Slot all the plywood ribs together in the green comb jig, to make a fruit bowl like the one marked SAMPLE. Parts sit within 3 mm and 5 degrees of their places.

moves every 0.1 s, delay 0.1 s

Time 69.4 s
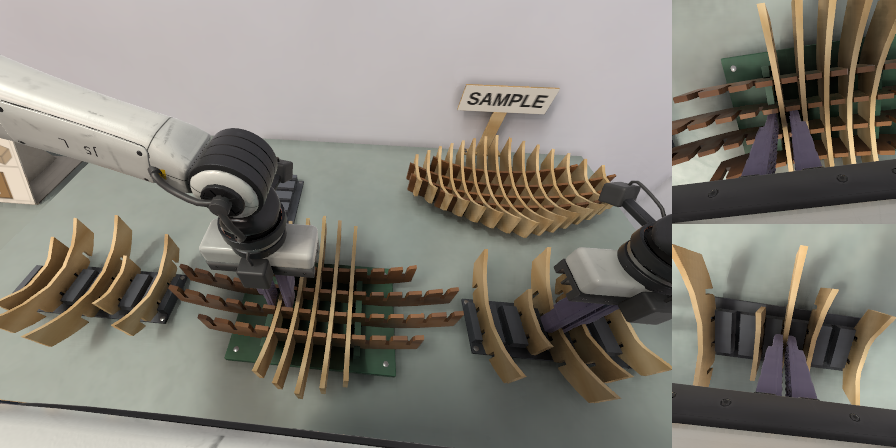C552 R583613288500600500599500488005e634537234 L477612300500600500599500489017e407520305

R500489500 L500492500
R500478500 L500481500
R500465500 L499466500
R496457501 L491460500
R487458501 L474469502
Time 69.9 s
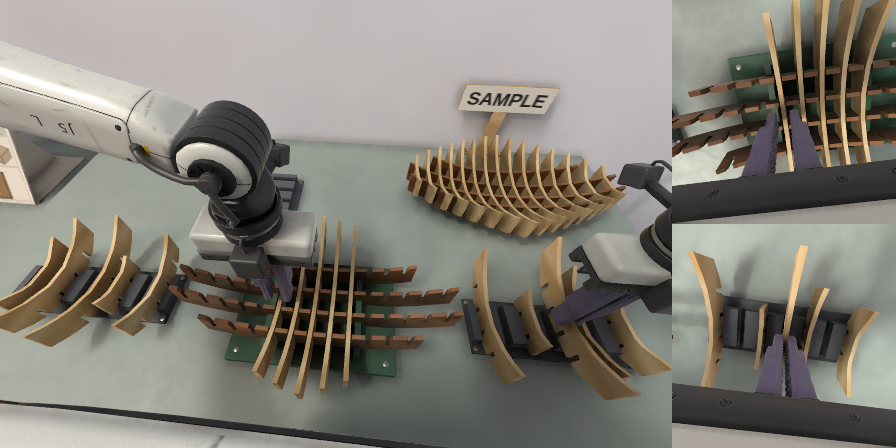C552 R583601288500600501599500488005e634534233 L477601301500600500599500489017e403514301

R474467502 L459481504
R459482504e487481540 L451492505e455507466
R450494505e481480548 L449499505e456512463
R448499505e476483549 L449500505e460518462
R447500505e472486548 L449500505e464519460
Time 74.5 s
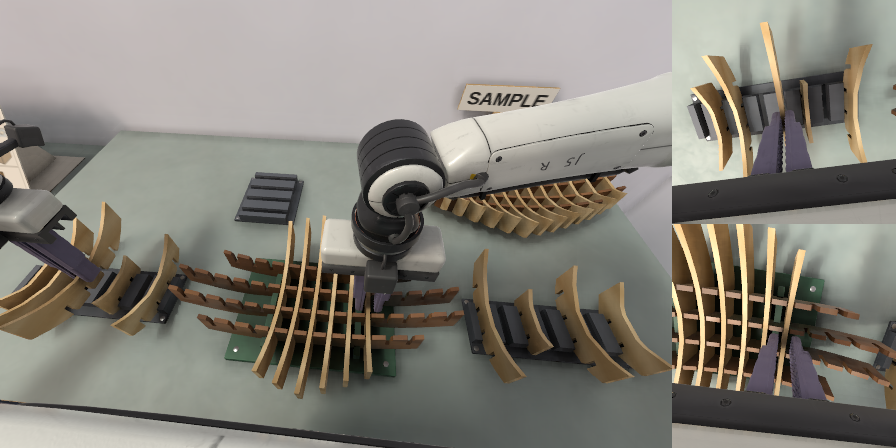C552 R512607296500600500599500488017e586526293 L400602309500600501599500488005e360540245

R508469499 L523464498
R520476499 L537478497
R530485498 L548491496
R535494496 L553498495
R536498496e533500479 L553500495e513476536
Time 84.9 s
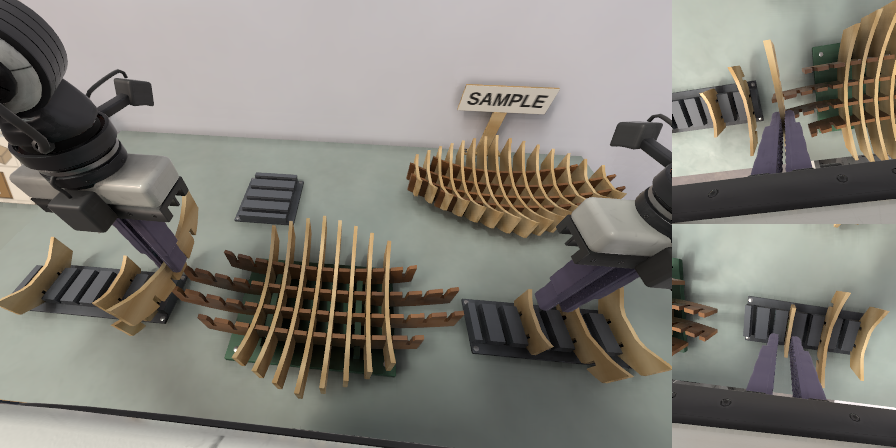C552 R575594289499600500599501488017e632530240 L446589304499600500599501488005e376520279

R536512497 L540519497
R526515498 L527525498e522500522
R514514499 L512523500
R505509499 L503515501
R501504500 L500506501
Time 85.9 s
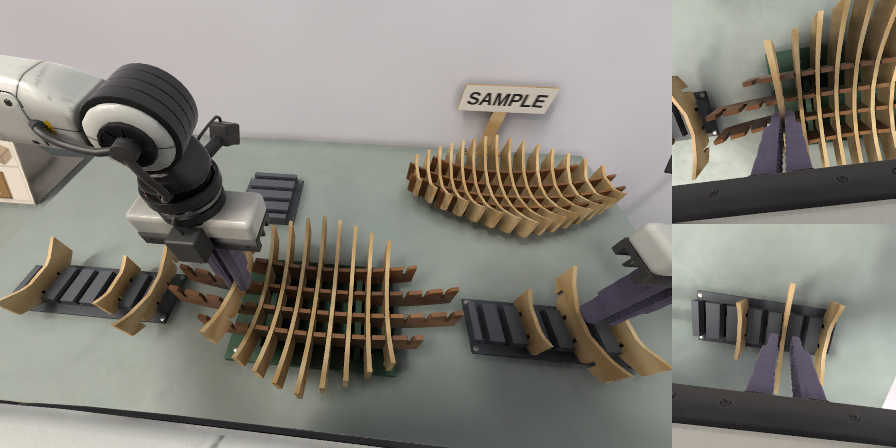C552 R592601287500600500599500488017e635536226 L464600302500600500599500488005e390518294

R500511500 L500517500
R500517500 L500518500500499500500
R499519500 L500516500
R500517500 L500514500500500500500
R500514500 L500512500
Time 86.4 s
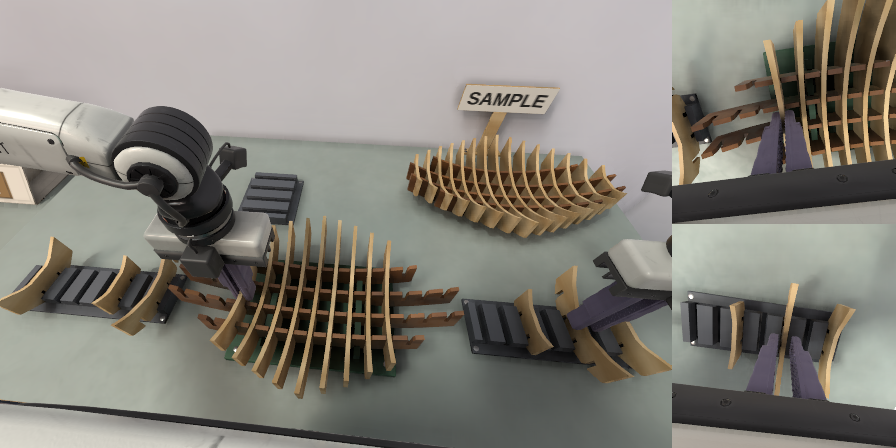C552 R592609287500600500599500488017e635537226 L463609302500600500599500489005e391521296

R500511499 L500510500
R500506500 L500507500
R500503500
hold
hold
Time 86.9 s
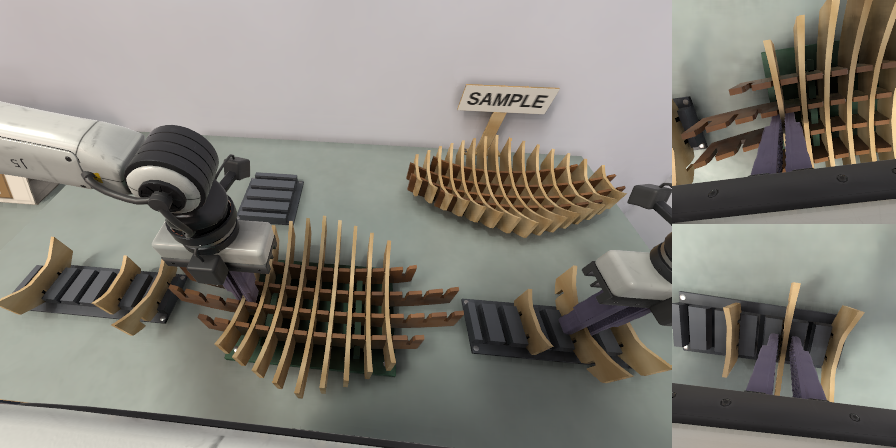C552 R592613287500600500599500488017e635538226 L464612302500600500599500489005e392524297

hold
L500500500
hold
hold
hold
R500500500500500500483 L500500500500500500512
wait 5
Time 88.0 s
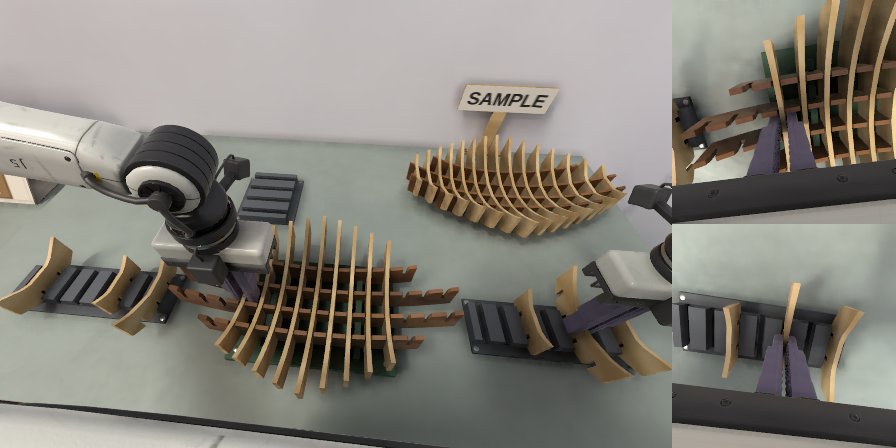C552 R592613287500600500599500488005e635538226 L464612302500600500599500489017e392524297

R500497500 L500499500
R500490500 L500497500
R500480500 L500492500
R500469500 L500484500
R497460501 L500477500
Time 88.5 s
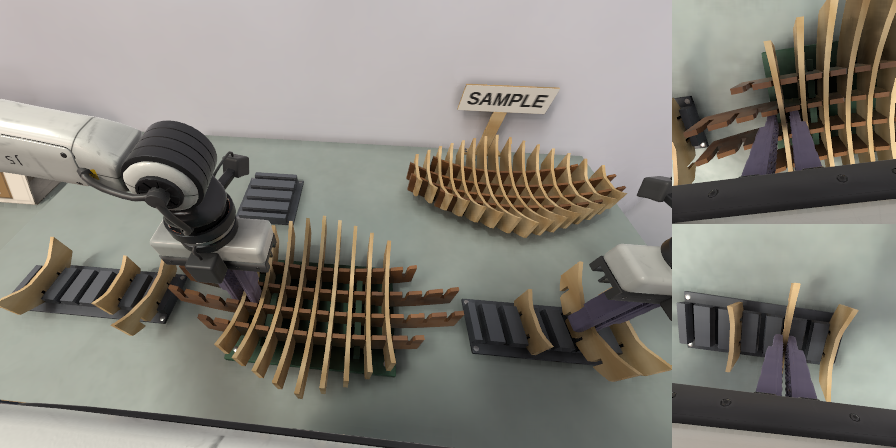C552 R592609287500600500599500488005e635537225 L464611302500600500599500489017e391523296

R491458501 L499472500
R481465502 L495471500
R466479503 L485475501
R456491504e491486540 L476483503
R451497505e487485544 L470492503
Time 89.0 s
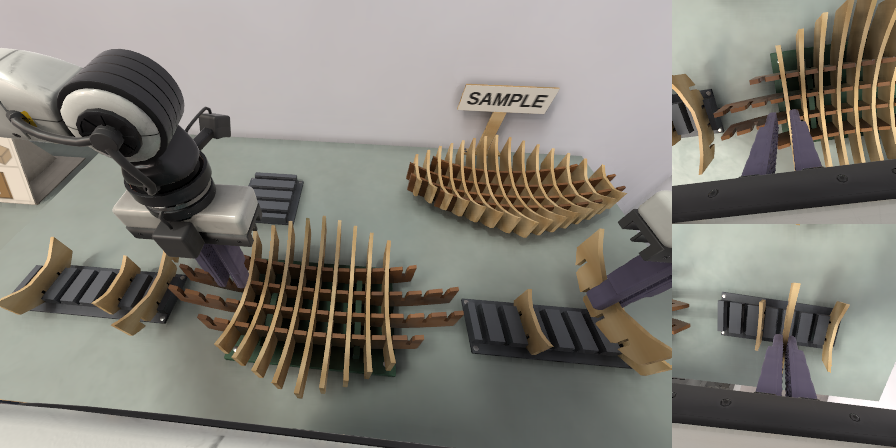C551 R583590288500600500599500488005e634533234 L460596302500600500599500489017e387518291

R450500505e483485545 L467497503
R450501504e479486545 L466499503
R451500504 L467500503
R451499505 L467501503
R451500505 L467503503
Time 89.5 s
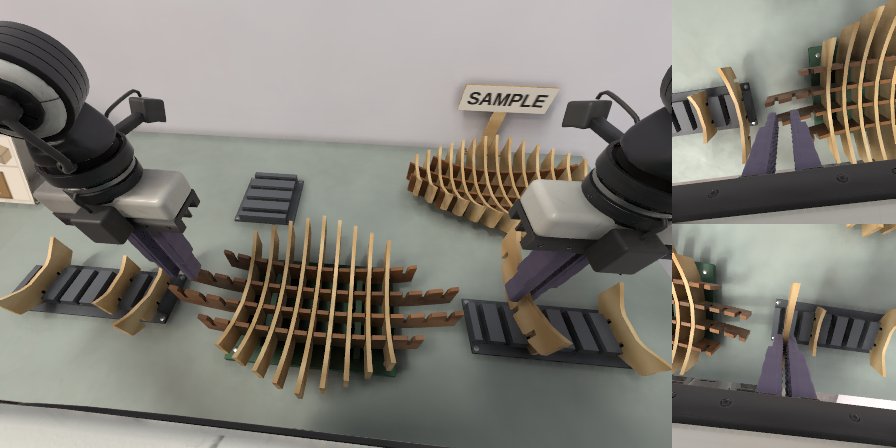C552 R556589291501600500599499488005e624525260 L443594304500600500599500489017e373524277

R451501505 L469505503
R453505504e462493535 L472508503
R459513504e465497529 L477512502
R468518503e474502521 L485513501
R484519502e485509512 L493511500
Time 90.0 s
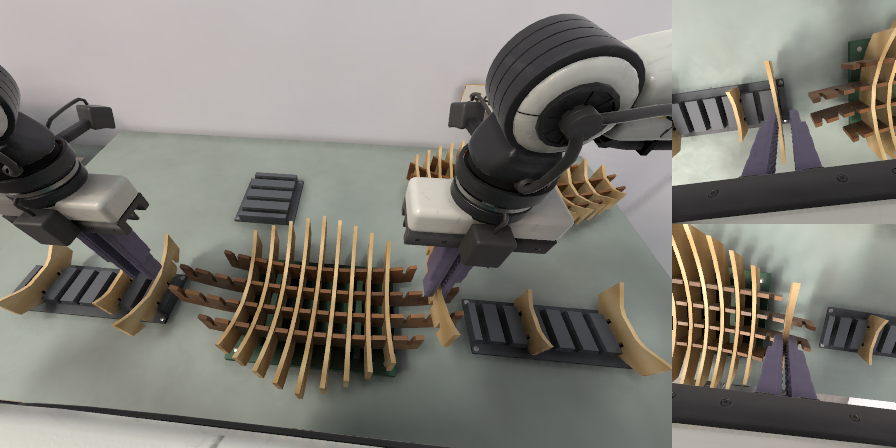C552 R529593294501600500599499488005e601521284 L426599306500600500599500489017e365532262

R496515501e496508504 L498507500
R500508500 L500503500
hold
hold
hold
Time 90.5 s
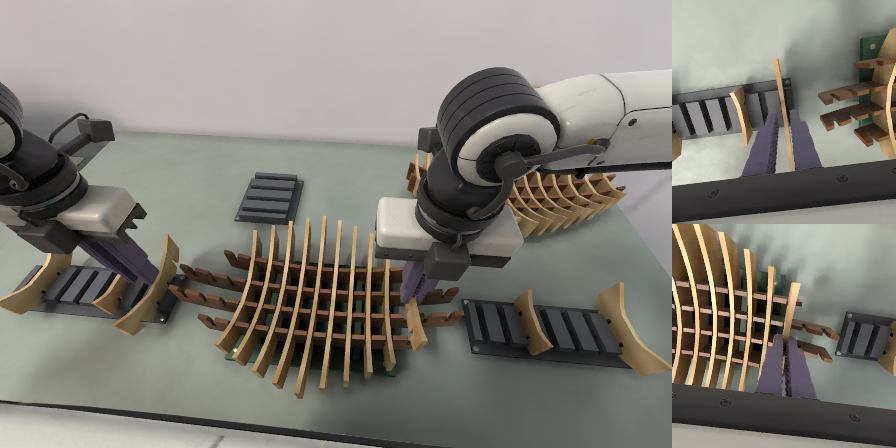C552 R526598295500600500599500488005e600523285 L425601306500600500599500489017e365533262

R500507500 L500504500
R500515500 L500509500
R500519500 L500515500
R500518500 L500519500
R500515500 L500518500
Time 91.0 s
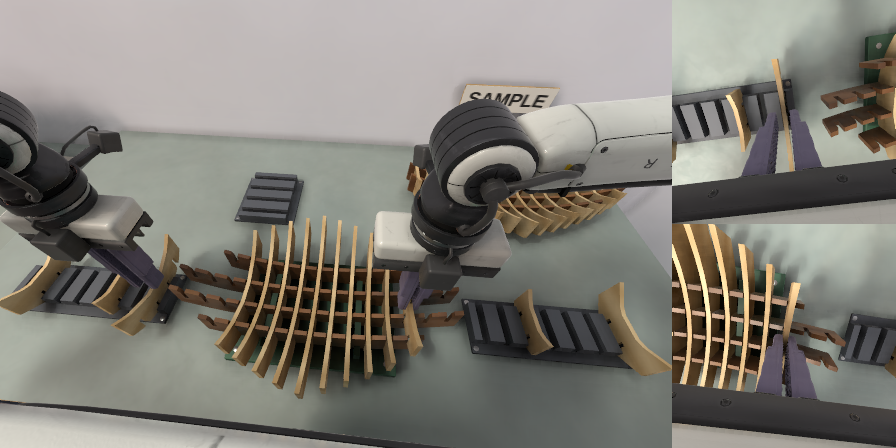C552 R526605295500600500599500488005e600526286 L425606306500600500599500489017e365533262

R500512500 L500515501
R500510500 L500512500
R500509500 L500509500
R500506500 L500505500
hold
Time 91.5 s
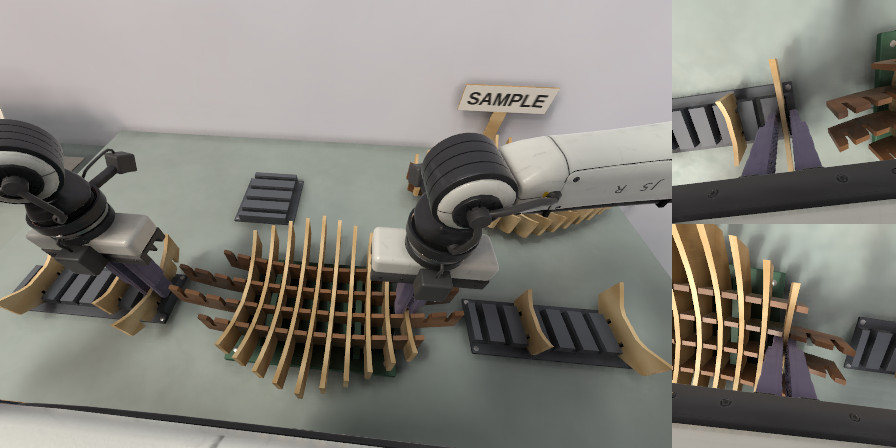C552 R526611295500600500599500488005e600530286 L425613306500600500599500489017e365535263

hold
R500500500
hold
hold
hold
R500500500500500500512 L500500500500500500483
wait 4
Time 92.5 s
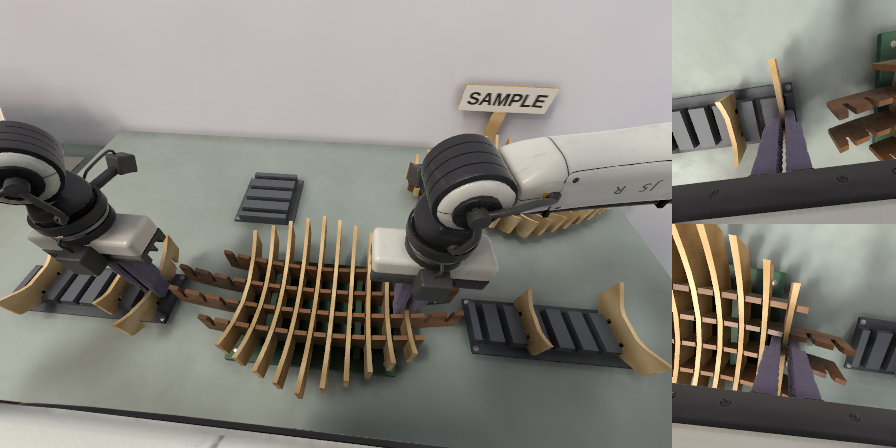C552 R526611295500600500599500488017e600530286 L425613306500600500599500489005e365535263

hold
hold
R500494500 L500497500
R500485500 L500493500
R503472500 L500486500
R508461500 L500480500
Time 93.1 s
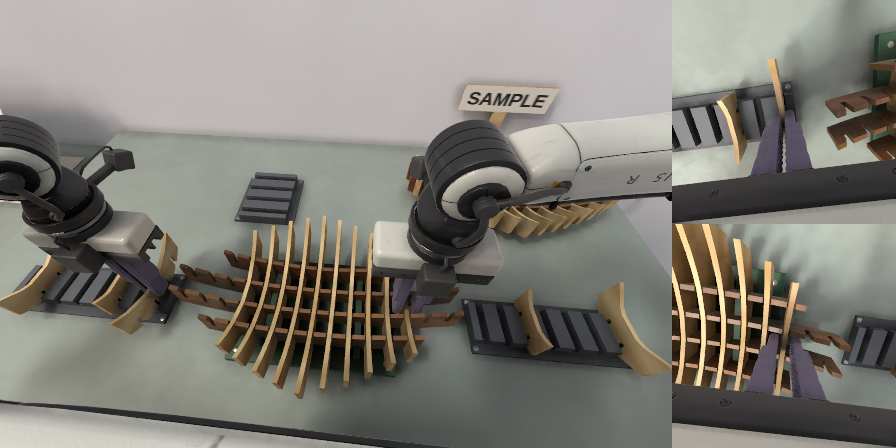C552 R526604295500600500599500488017e601527285 L425610306500600500599500489005e365534262

R523467498 L500475500
R541481496 L500471500
R551493495 L503469499
R552498495e541505457 L506470499
R552500495e536505454 L514476499
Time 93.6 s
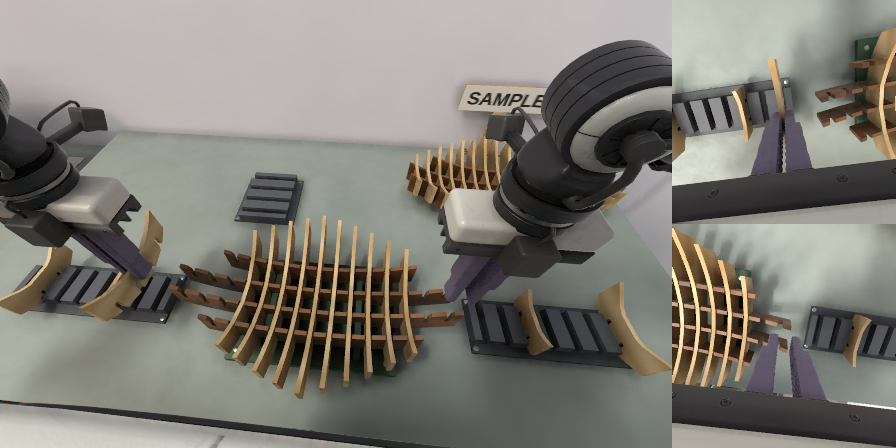C552 R545594293499600500599501488017e614525272 L426596306500600500599500489005e365532262

R553500495 L524483498
R553501495 L530490497
R553500495 L533496497e515483526
R552500495 L533500497
R553500495 L533501497
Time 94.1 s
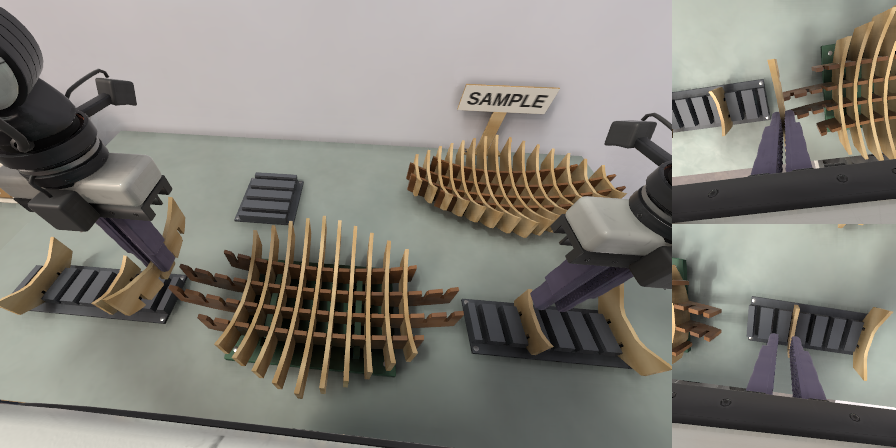C552 R574594289499600500599501489017e631530244 L440589305499600500599501489005e371525273

R553501496 L533504497
R552502496 L531508498
R550506496 L523514498
R545511496 L514518499
R532514497 L506516499
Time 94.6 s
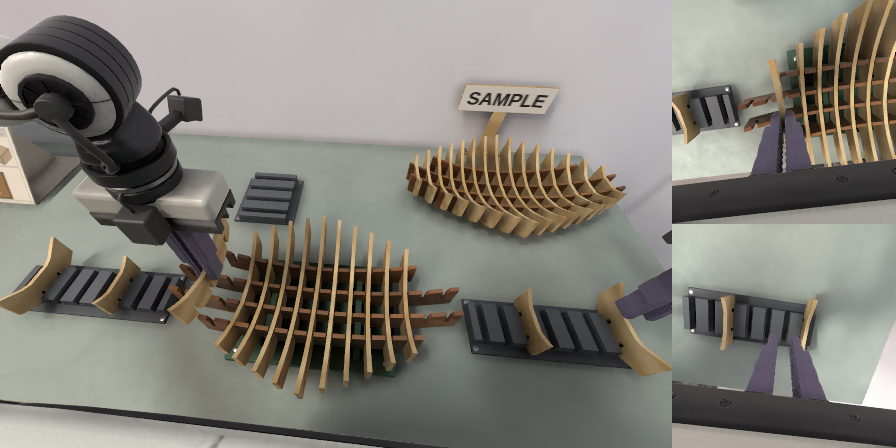C552 R604597286499600500599501488017e635538217 L456595303499600500599501489005e383521288

R516516499 L502511500
R506511500 L500506500
hold
L500500500
hold
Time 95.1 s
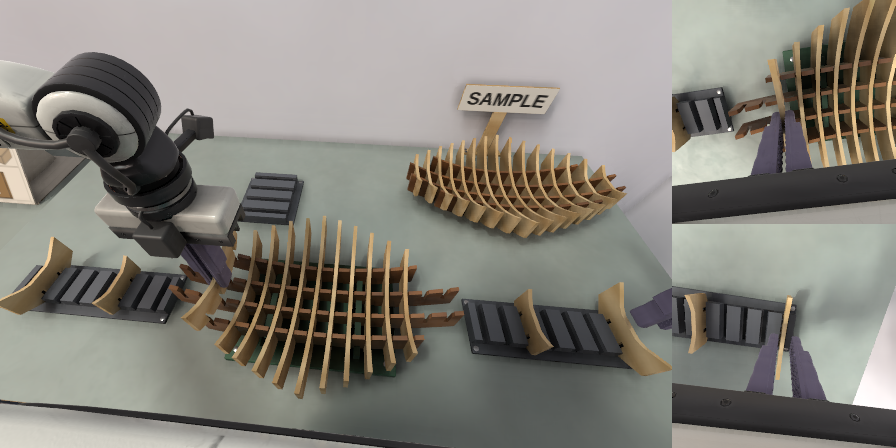C552 R609601285500600500599500488017e635538215 L457598303500600500599500489005e383522289

hold
R499503500 L500506500e502499501
R499508500 L500514500e501502502
R500514500 L500518500
R500518500 L499518500
R500519500 L500515500
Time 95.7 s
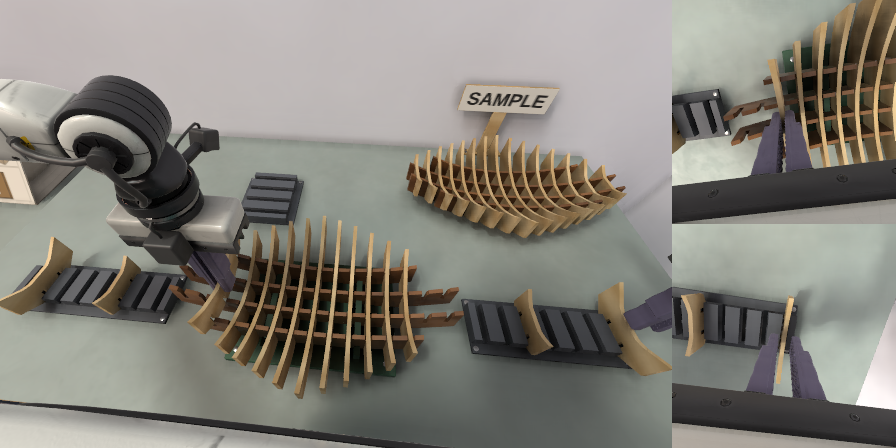C552 R608605285500600500599500488017e635539215 L457604303500600500599500489005e384523290

R500516500 L500513500
R500512500 L500511500
R500510500 L500509500
R500506500 L500506500
hold
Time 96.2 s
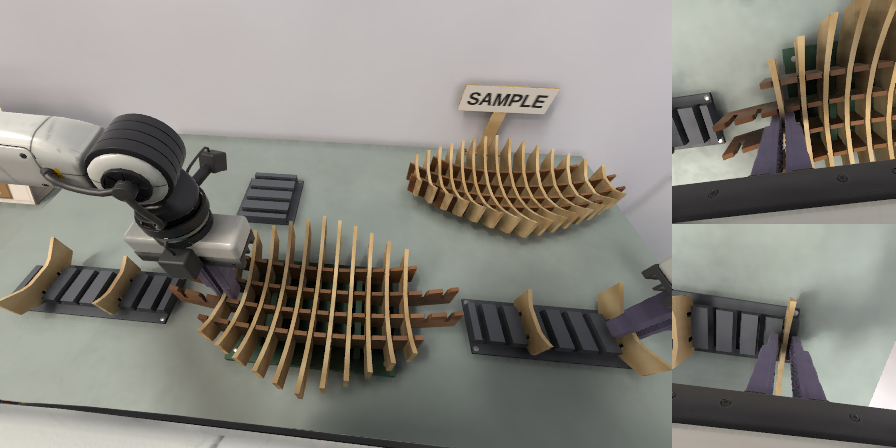C552 R608613285500600500599500488017e635539215 L457611303500600500599500489005e384527291

hold
hold
L500500500
hold
hold
hold
R500500500500500500483 L500500500500500500512
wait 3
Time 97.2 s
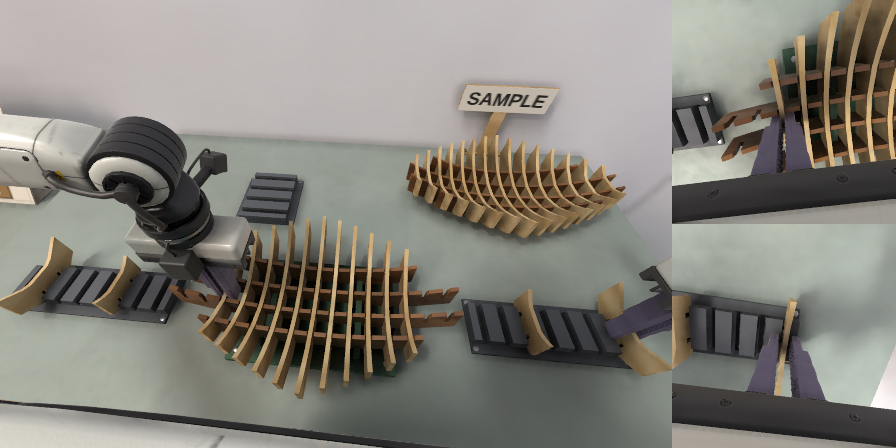C552 R608613285500600500599500488006e635539215 L457611303500600500599500489006e384527291

R500498500 L500498500
R500491500 L500492500
R500481500 L499483500
R500468500 L496469501
R498458500 L489461501
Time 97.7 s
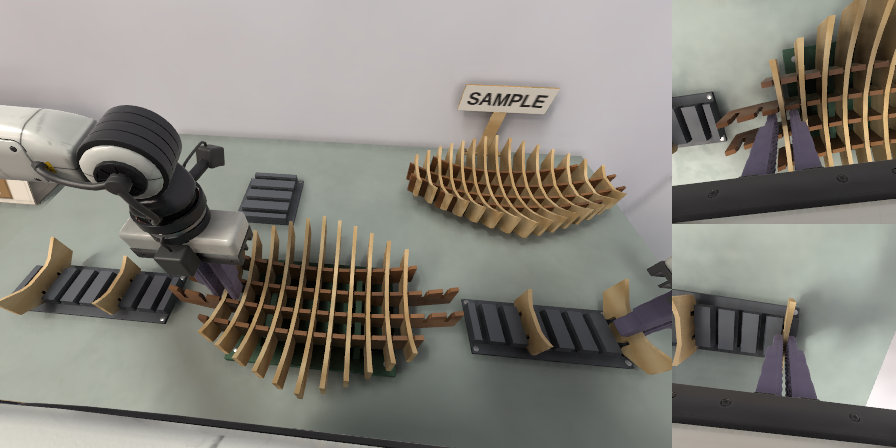C552 R608607285500600500599500488005e635539214 L456605303500600500599500489017e383524289

R489457501499500500500 L472470502
R477464502 L456485504
R462478504 L448495505
R452491505 L447499505
R448499505 L448500505
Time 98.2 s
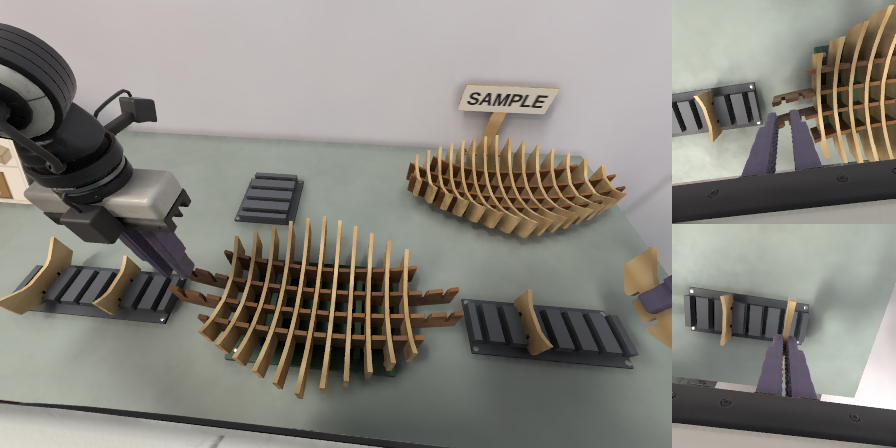C552 R599590287500600500599500488005e635536222 L439594305500600500599500489017e371527274

R447501505e493488541 L448501505
R447500505 L447501505
R447499505 L446500505
R447501505 L447500505
R447501505 L448501505
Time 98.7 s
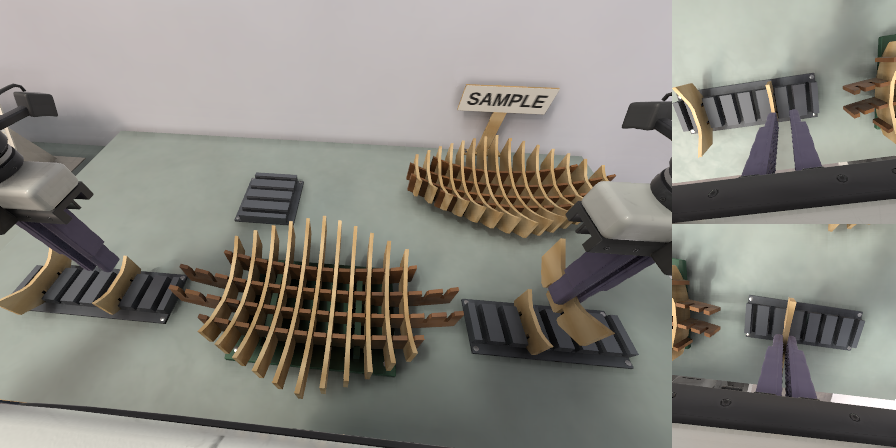C552 R567589290501600499599499488005e628529253 L407594308501600500599499489017e361538249

R447500505e469488548 L448501505
R448501505e467488544 L448502505
R450505505e465493540 L451507505e501509487
R456509504e466498534 L458513504
R472514503 L473516503
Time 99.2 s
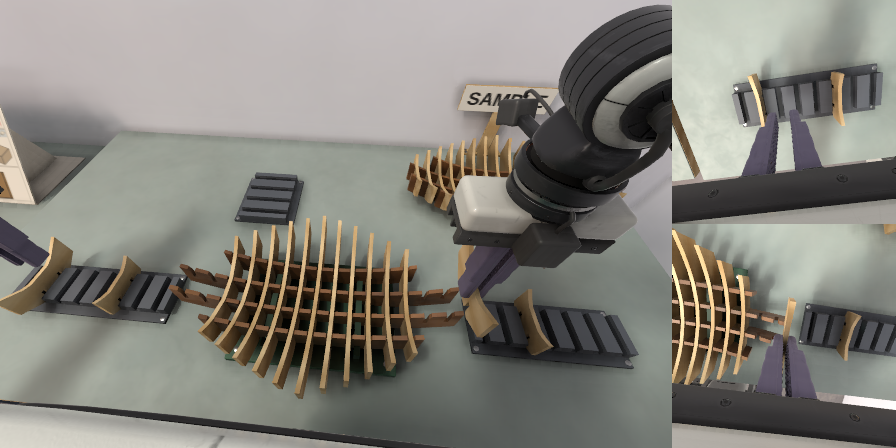C552 R541590293501600499599499488005e613525274 L382596311501600500599499489017e360542241

R487515501 L488515501
R496509501 L496508501
hold
hold
L501500500
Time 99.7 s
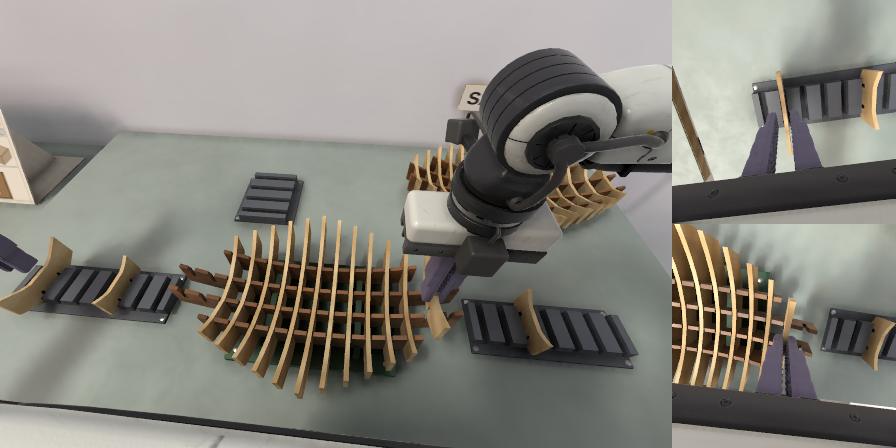C552 R533595294500600499599500488005e606526281 L374601312500600500599500489017e360543239

R501502500 L501501500
R501508500 L500504500
R500515500 L500509500
R500518500 L500515500
R500517500 L500519500
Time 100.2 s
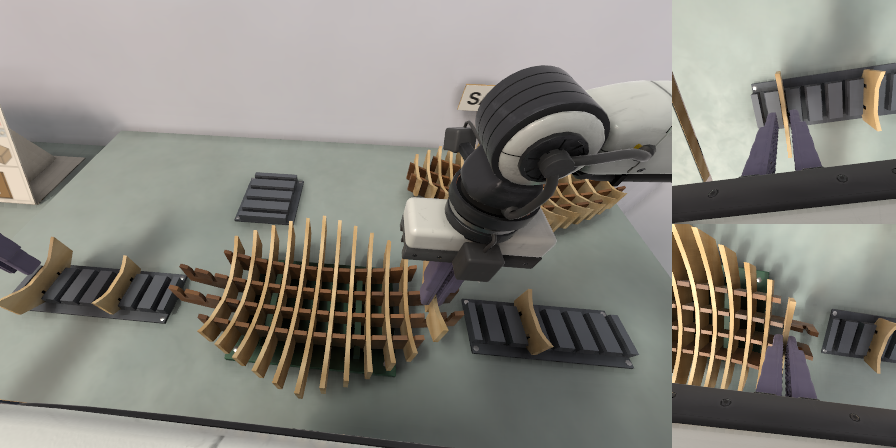C552 R533599294500600499599500488005e607528281 L375603312500600500599500489017e360543239

R500514500 L500518500
R500512500 L500515500
R500511500 L500512500
R500509500 L500509500
R500505500
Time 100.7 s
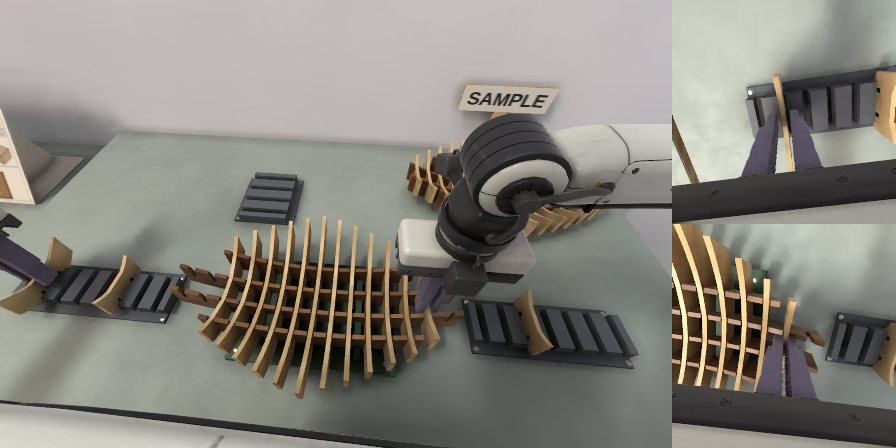C552 R533607294500600499599500488005e607533281 L374612312500600500599500489017e360543239

hold
hold
R500501500500500500512 L500500500500500500483
hold
hold
hold
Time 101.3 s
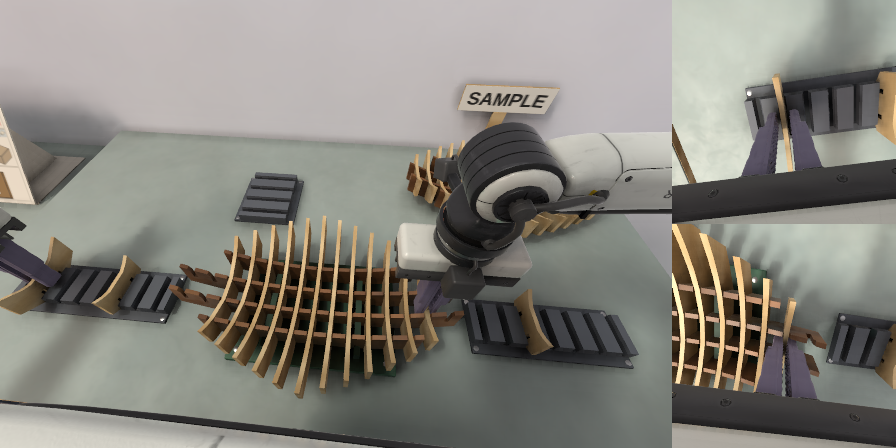C552 R533608294500600500599500488005e607533282 L375613312500600500599500489017e360543239

hold
hold
R500499500 L500498500
R500496500 L500491500
R500492500 L501481500
R500485500 L501468500
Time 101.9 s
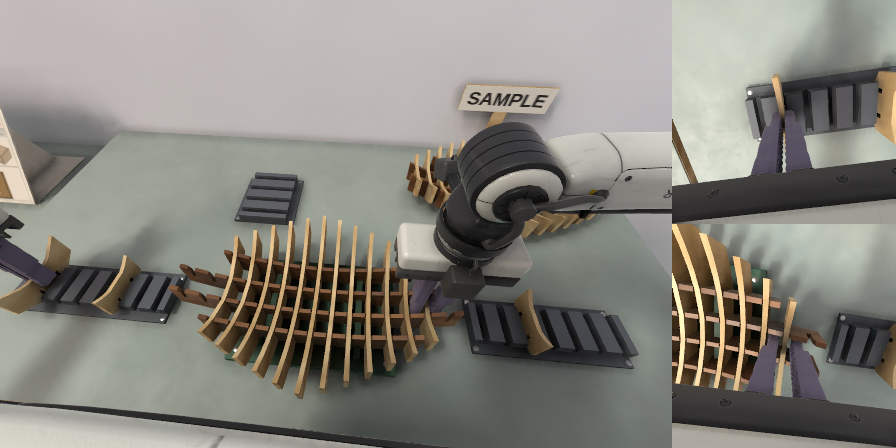C552 R533607294500600500599500488017e607533281 L374611312500600500599500489005e360543238

R502479500 L503458500
R507476499 L511457499
R514476499e511486488 L523464498
R523483498e519490481 L537478497
R529491497 L547492496
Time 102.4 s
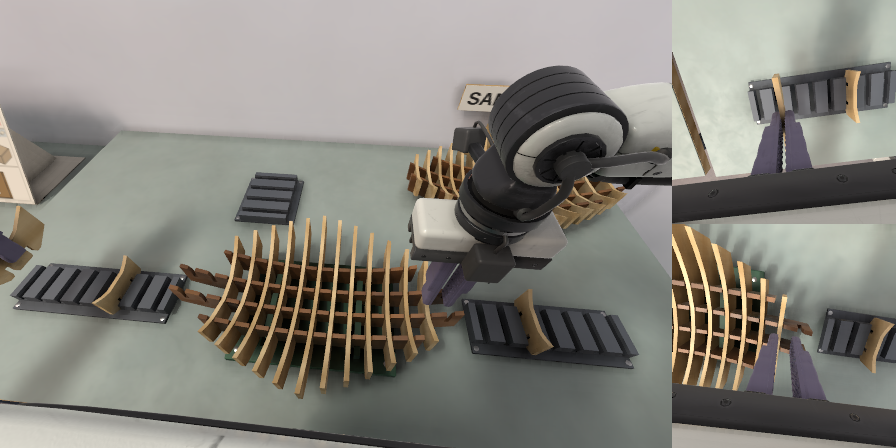C552 R536596294500600500599500488017e610527278 L380591312500600501599500489005e360541241

R532497497 L552498495
R533500497 L553500495
R533500497 L553501495
R532500497 L553500495
R532501497 L553500495e509483531
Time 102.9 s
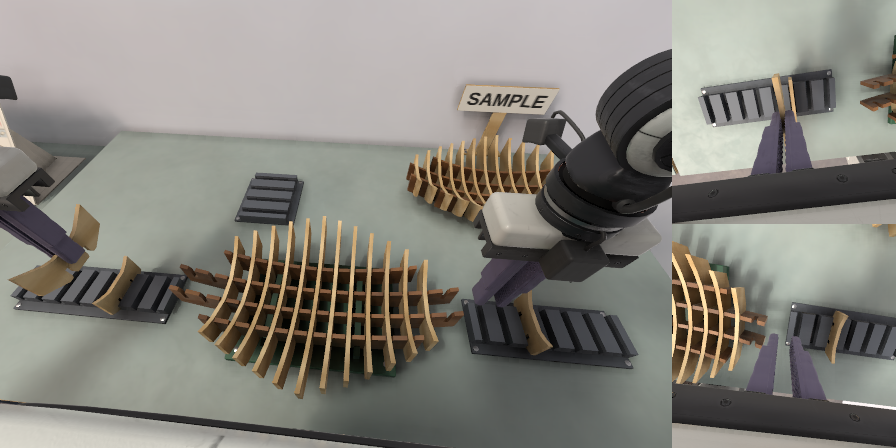C552 R553594292500600500599500488017e623529263 L407589309499600500599501489005e361537251

R532503497 L553500495e512479535
R531505497 L553500496
R529508497 L553502495
R523511498 L550505496
R516513499 L544510496e524486535
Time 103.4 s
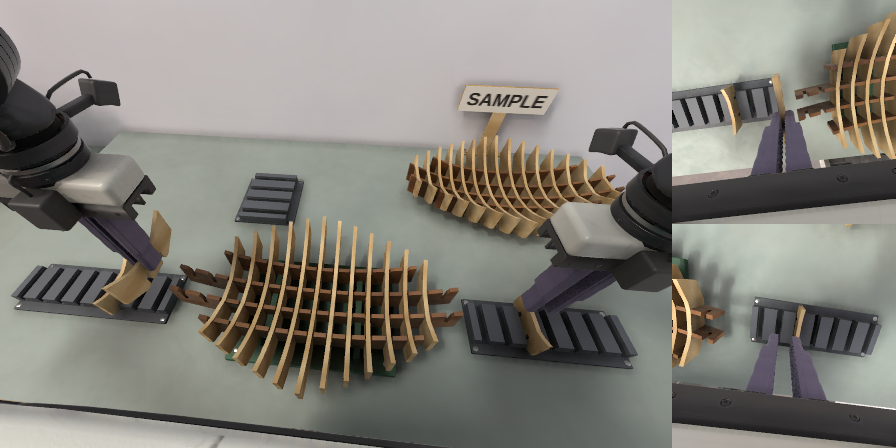C552 R572597289500600500599500488017e632534243 L439590305499600500599501489005e373525276

R508512500 L529514498
R503508500 L514514500
L504509500
hold
hold
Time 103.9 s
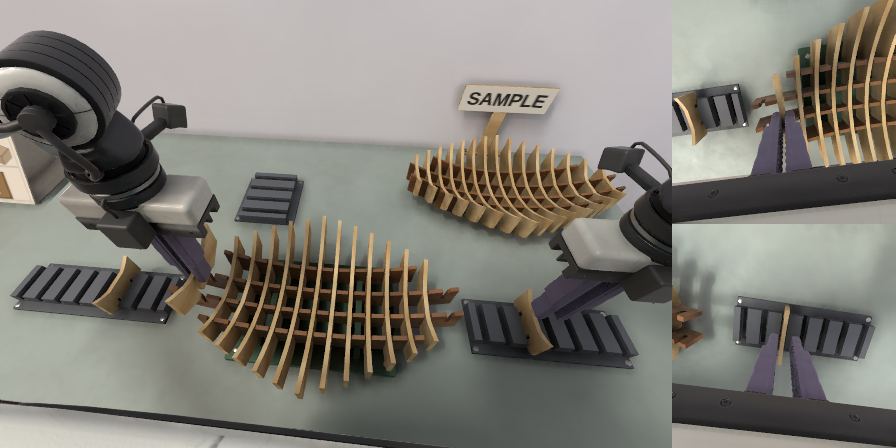C552 R575601289500600500599500488017e633535241 L450596303500600500599500489005e378523283

R500501500 L500501500
R499504500 L500508500
R499509500 L500515500
R500515500 L500518500
R500519500 L500517500
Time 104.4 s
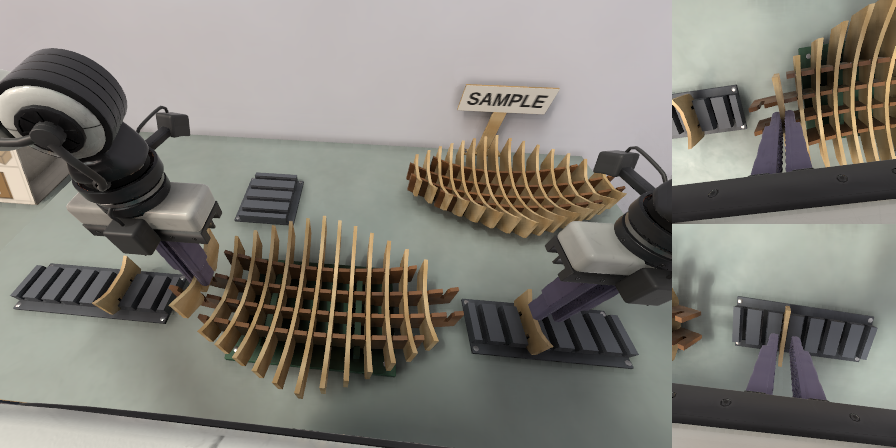C552 R575604289500600500599500488017e632536241 L450600303500600500599500489005e378525284

R500518500 L500515500
R500515500 L500512500
R500512500e500500498 L500511500
R500509500 L500509500
R500505500 L500505500
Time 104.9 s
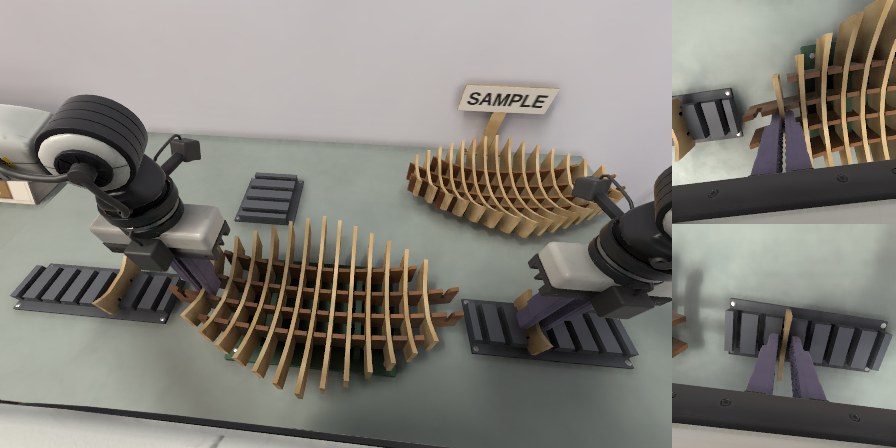C552 R575613289500600500599500488017e632538242 L450607303500600500599500489005e378528285

hold
hold
hold
R500499500500500500483 L500501500500501500512
hold
R500500500
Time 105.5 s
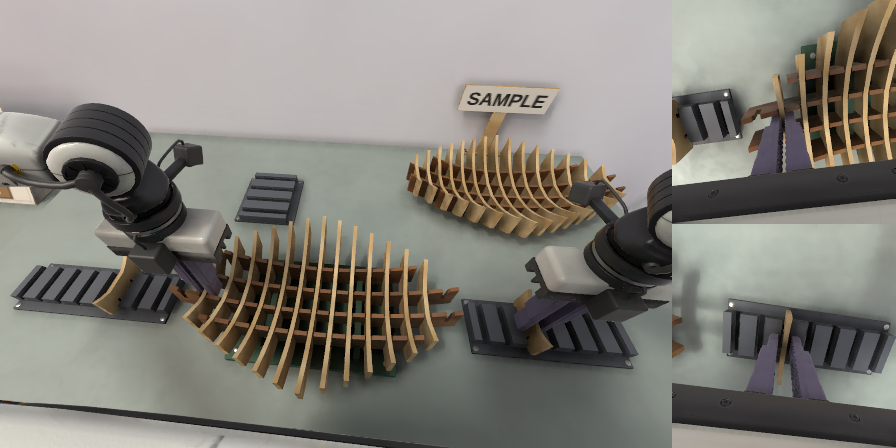C552 R575613289500600500599500488017e632538242 L450608303500600500599500488005e378528285

hold
hold
hold
R500496500 L500496500
R500490500 L500490500
